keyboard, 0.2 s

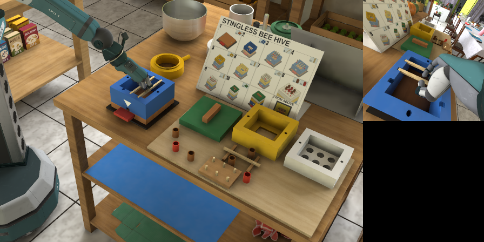R -108 955 1283, 17 93 32, 77 8 -63, 4, tips 18 32 107, 18 59 107, 7 43 68. Base. Camera 1053, 2 66 75, 100 -4 0

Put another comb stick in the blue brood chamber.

> r12 z2 index 0 2 1
